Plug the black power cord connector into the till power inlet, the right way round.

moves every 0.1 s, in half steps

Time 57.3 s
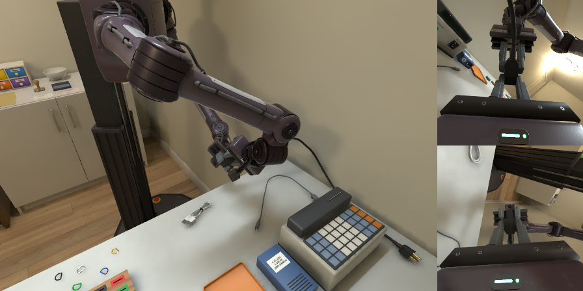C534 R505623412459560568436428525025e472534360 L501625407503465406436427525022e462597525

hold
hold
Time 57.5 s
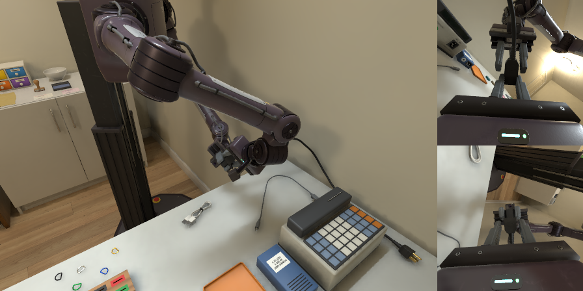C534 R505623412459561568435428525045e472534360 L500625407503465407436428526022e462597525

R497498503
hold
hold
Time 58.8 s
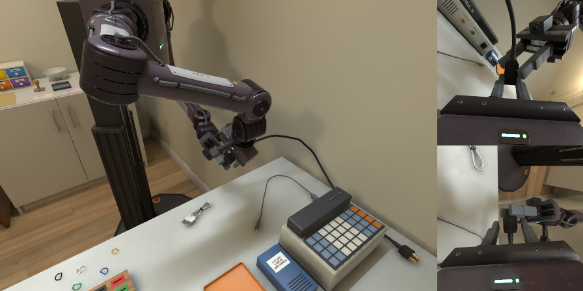C534 R506623412483585550441451564046e455532352 L501626407531501405444420481022e441603535

R501498503475516494500 L499500504525480508500
R499500502472516495500 L499500502525480508500
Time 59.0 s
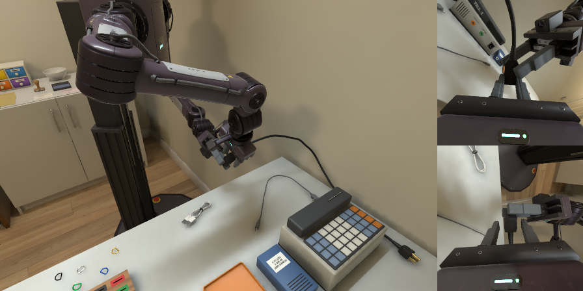C534 R506623412488590542444459572046e454531352 L501626408538511408448420469022e436603535

R500500500474514496500 L499498502523482507500
R500500500478512497500 L499498502519484506500
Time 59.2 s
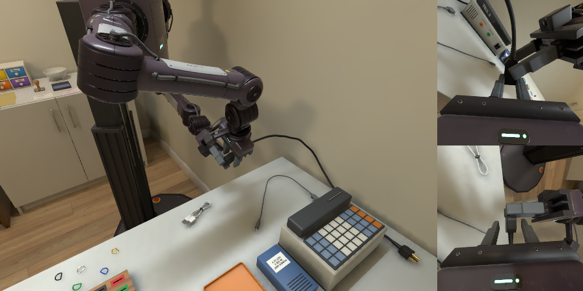C534 R506623412491594534448466578046e454531352 L502626408543520412453422459022e432603534

R499500502484510499500 L499500504515488505500
R499498502487508500500 L497500503511492504500
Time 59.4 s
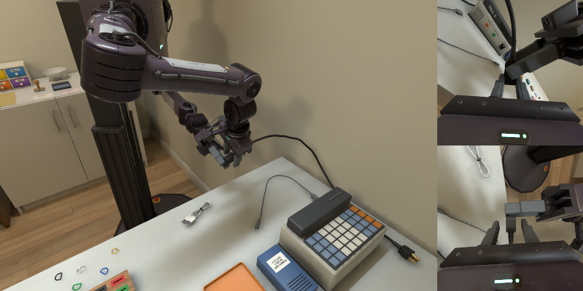C534 R507623412492595529451471582046e455531352 L502626408546525415456424453022e430603532

R499498502492504500500 L497498501506494502500
hold
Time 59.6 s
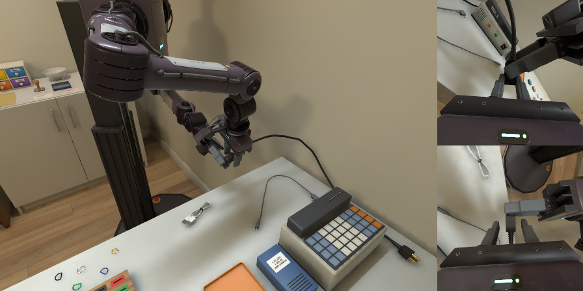C534 R507623412493596527451473583046e456531352 L502626408548527416457424451022e429602532

L497498501501500498500
hold
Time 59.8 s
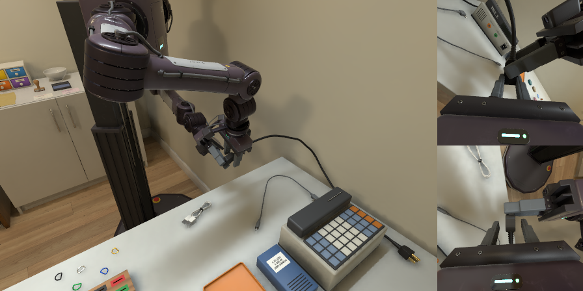C534 R507623412493596527451473583046e456531352 L502626408548527416457424451022e429602531

hold
R497498501500500500460
R497498501500500500460
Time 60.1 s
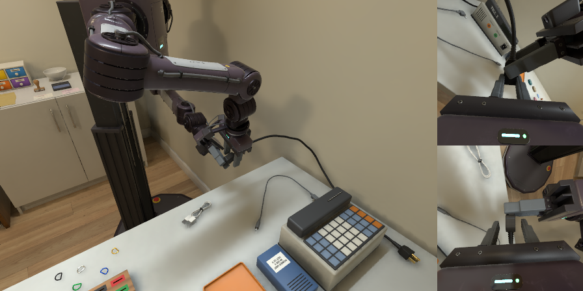C534 R507623412493596527451473583046e456531352 L502626408548527416457424451022e429602532

R497498501500500500460
hold
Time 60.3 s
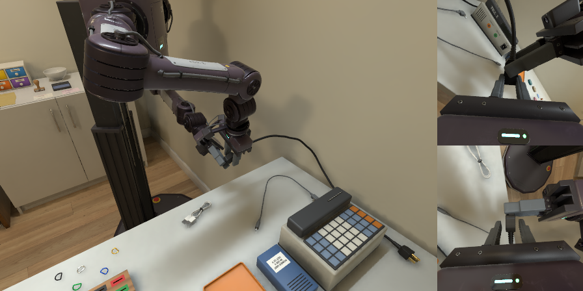C534 R507623412493596527451473583029e456531352 L502626408548527416457424451022e429602532

R497498503500500500464
hold
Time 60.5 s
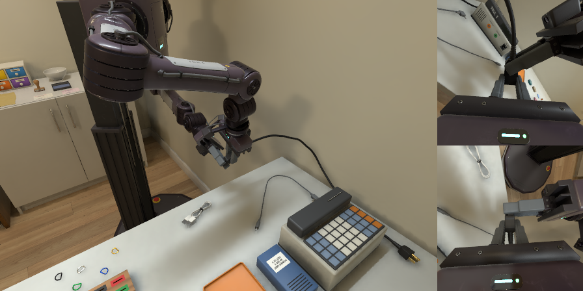C534 R507623413492596527452473583019e456531352 L502626408548527417457425451022e429602531

hold
hold
R500500500
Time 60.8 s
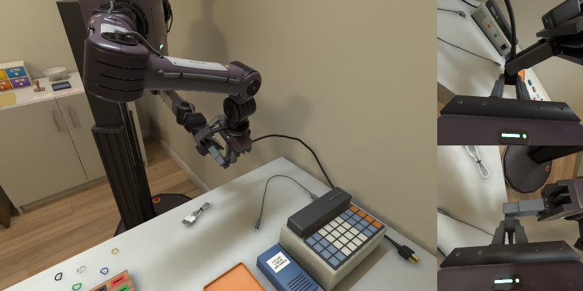C534 R506623413492596528452472583018e456531352 L502626408548527417457424451022e429602531

hold
hold
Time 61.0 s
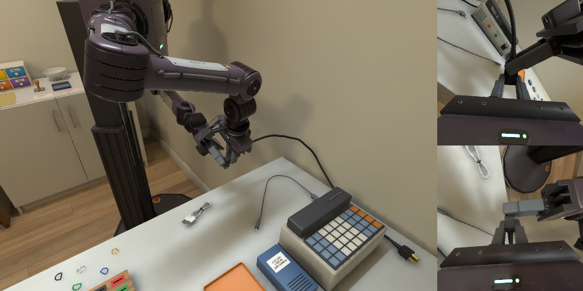C534 R507623412492596528452472583018e456531352 L502626407548527417457424451022e429602531

hold
L497498503500500500526
hold
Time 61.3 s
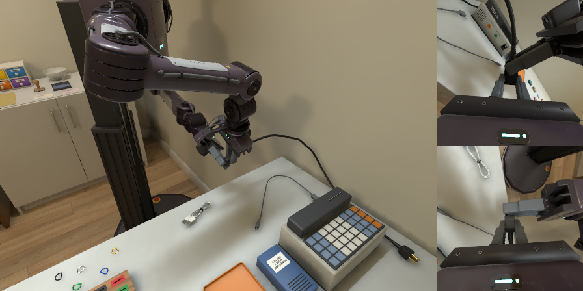C534 R507623412492596528452472583018e456531352 L502626407548527417457424451022e429602531

R499498502499500497500
hold
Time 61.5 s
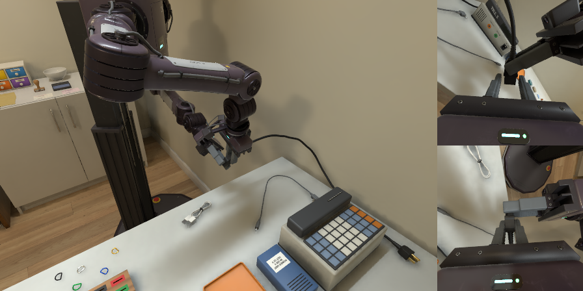C534 R507623412493596527452473583018e456531352 L502626408548527417457424451043e429602531

hold
R497498501
hold
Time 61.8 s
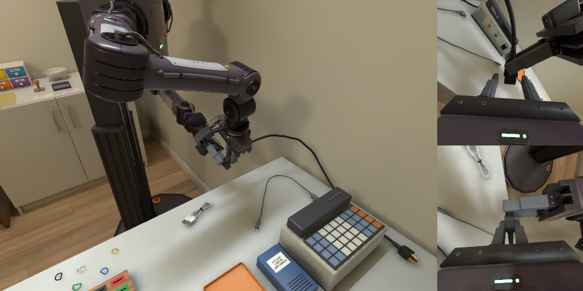C534 R507623412493596527452473583018e456531352 L502626408548527417457424451048e429602531

hold
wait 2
L495496509
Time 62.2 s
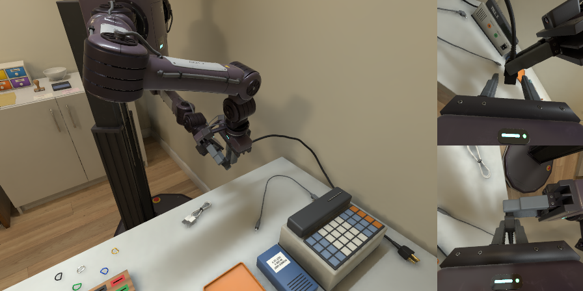C534 R507623412493596527452473583018e456531352 L502626408548527417457424451048e429602531

L487492521
R500498500498498499500 L484488539499502502500
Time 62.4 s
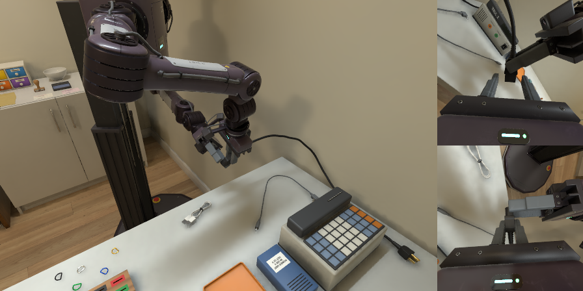C534 R507623412493596527452473583018e456531352 L500625411548527416457424451048e428602533

R503500497496494499500 L489484555499508504500
R511506491494490498500 L520494550497514510500e525502541
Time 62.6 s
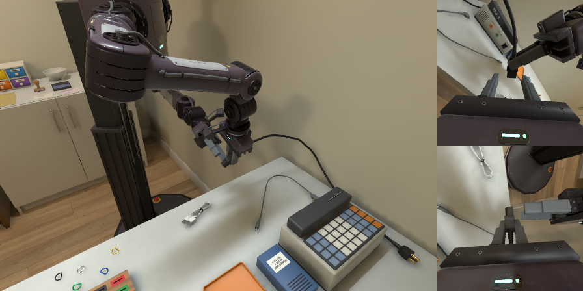C534 R507624411493597525449475582018e457531353 L500624417544528415457423453048e427602540

R520510483492484500500 L564508531497522516500e576504513
R527514473490476499500 L582514513499526516500e605500493
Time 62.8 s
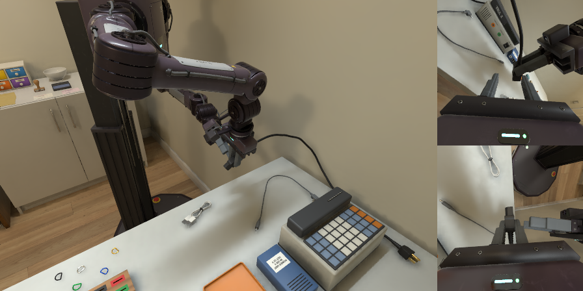C534 R510625409491597521443477579018e460531354 L508625419535529411458420457048e434603542

R535518467486472498500 L575512507498524514500e598494487
R535520463484470497500 L553508506498518512500
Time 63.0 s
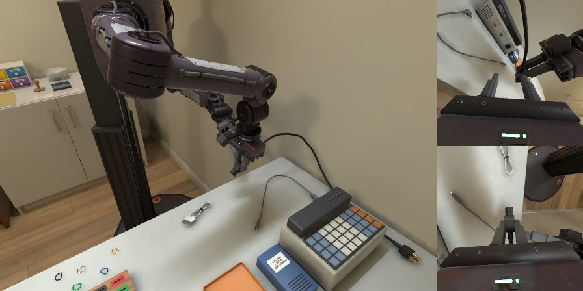C534 R515628405489598515434482573018e464531356 L516627419526530408459418461048e445602540

R534518465485468495500 L532504506500512508500
R534518465485468495500 L516500503499508504500
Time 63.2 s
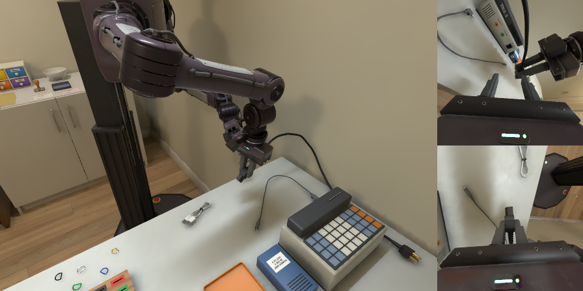C534 R518630401489599508426487565018e468531358 L519628420521531407459416463048e451601539

R536518465484468497500e542496526
R534518467484468497500e542496526 L501498503
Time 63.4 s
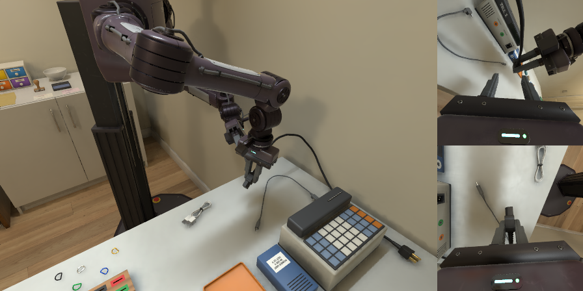C534 R522632396489599501418491556018e473531360 L519628420520531407459416464048e453601539

R534516467484468497500
R528516471484470497500
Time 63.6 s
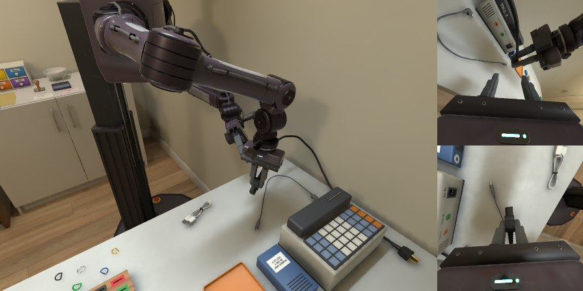C534 R526634393490599494412494546018e476531362 L519628420520531407459416463048e453602539

R520512475485470495500
R513512479485468495500
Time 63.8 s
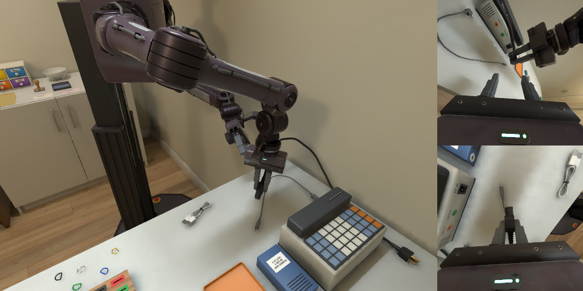C534 R528636390493599487407498536018e478531364 L520628420520531407459416463048e453602539

R508510482484468497500
R505508485484468497500
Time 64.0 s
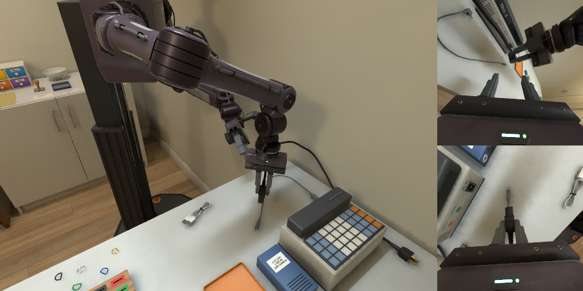C534 R529637388496598481403501524018e480531365 L519628420520531407459416463048e453602539

R504508487484468497500
R502508488484468497500
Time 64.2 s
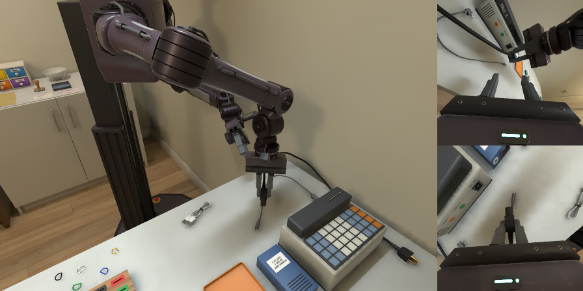C534 R530639386500597475401503511018e481531366 L519628420520531407459416463048e453602539

R502508488484470497500
R502508486484470497500
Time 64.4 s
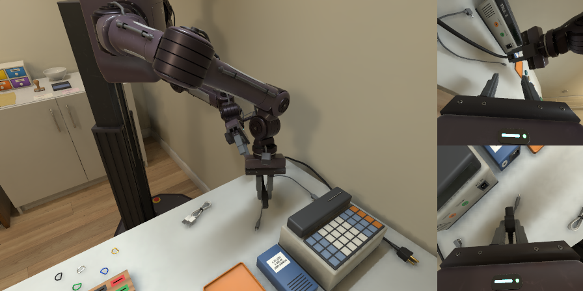C534 R530640384504595469400504500018e481531366 L519628420520531407459416463048e453602539

R502508486484468497500e507496504
R502508486484468497500e508494507
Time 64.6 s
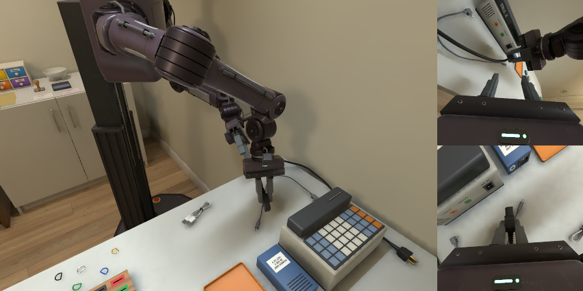C534 R531641382509593464401505487018e482531367 L519628420520531407459416464048e453601539

R506506487486468498500e501504503
R506508489486468498500e494514494
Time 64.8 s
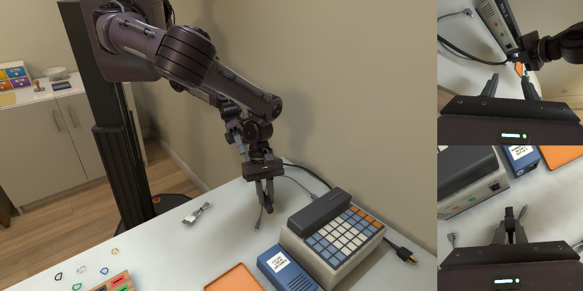C534 R532642381514591461403504475018e482531367 L519628420520531407459416464048e453601539

R504508489484468497500e494514494
R502508488485468495500e490512493
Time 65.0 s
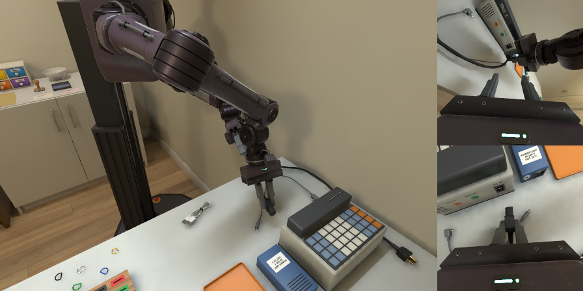C534 R532643380520588457407503463018e481533366 L519628420520531407459416463048e453601539

R504508487485468495500e485514489
R507508485486472498500e487514489
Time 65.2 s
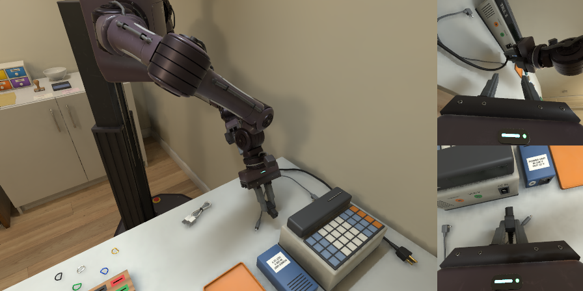C534 R533644378527585455412502452018e479534365 L519628420520531407459416463048e453601539

R507508483490476499500e486510491
R510506482492484498500e486510491
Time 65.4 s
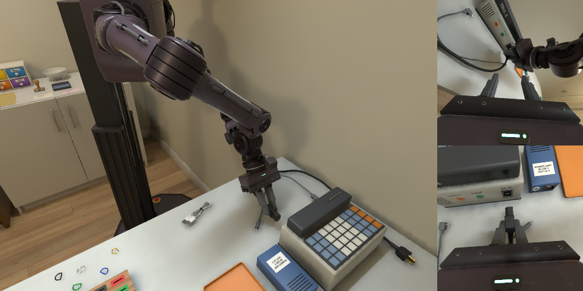C534 R534645375531583454416500445018e478535364 L519628420520531407459416463048e453601539

R512504483e489512494
R509502486500498500500
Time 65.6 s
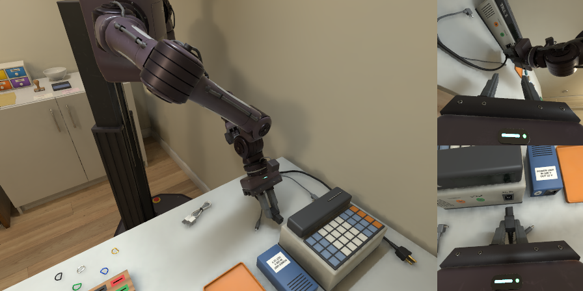C534 R536646373532583454417500444018e476536363 L519628420520531407459416463048e453601539

hold
hold
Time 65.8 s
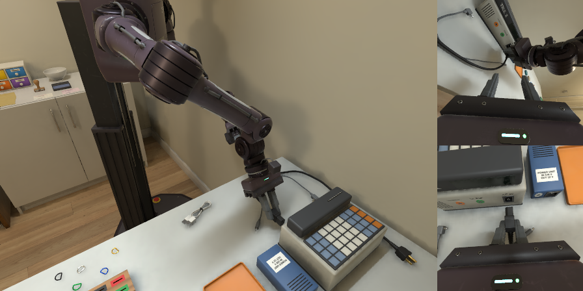C534 R536646373532583454417501444018e476537363 L519628420520531407459416463048e453601539

hold
R501498496498498499500
R506500489496498501500
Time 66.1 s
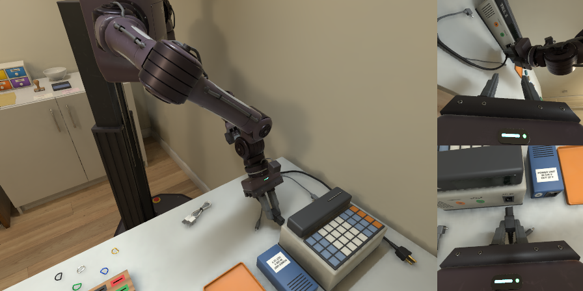C534 R536646373532583454418500443018e476537363 L519628420520531407459416463048e453601539

R508500488
R507498490
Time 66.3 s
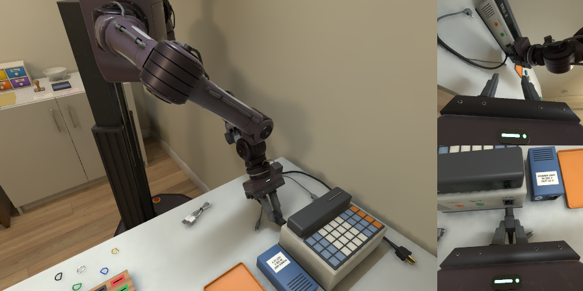C534 R537647371532582453418499443018e476537363 L519628420520531407459416463048e453601539

R507496492
R504496493
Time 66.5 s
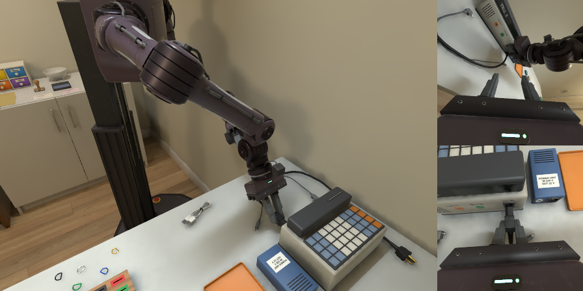C534 R538646370532582453418499443018e476537363 L520628420520531407459416463048e453601539

R502496494
R501498496
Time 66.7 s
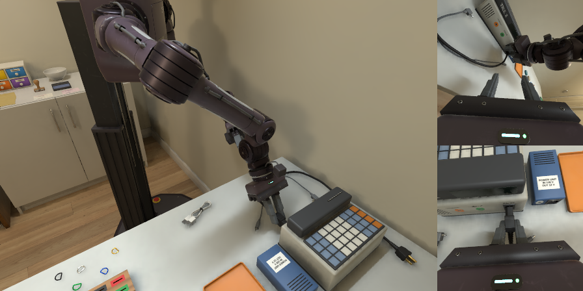C534 R539646369532582453418499443018e476536363 L519628420520531407459416463048e453601539

R503498497
R503498497
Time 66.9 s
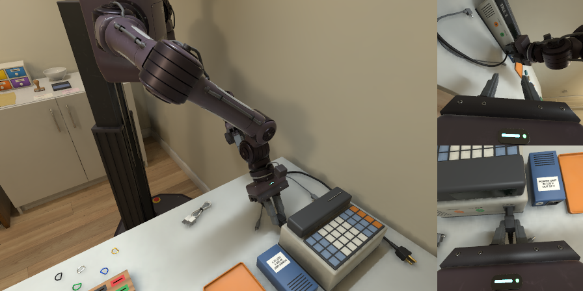C534 R539646368532582453418499443018e476537363 L519628420520531407459416463048e453601539

R501496496
R503496497
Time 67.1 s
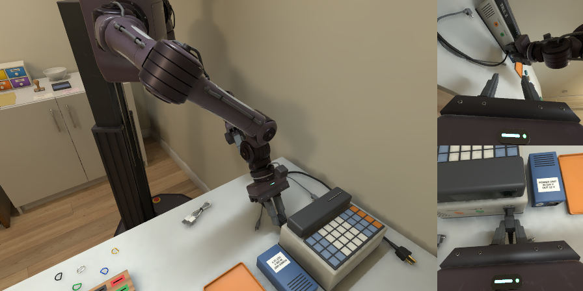C534 R539646368532582453418499443018e476536363 L519628420520531407459416463048e453601539

R503496497
hold
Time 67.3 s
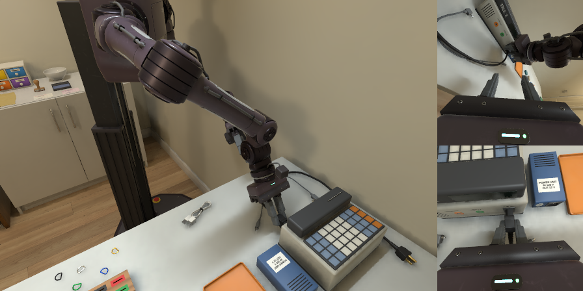C534 R539646368531583453418499443018e476536363 L519628420520531407459416463048e453601539

hold
R505496491
R509498486
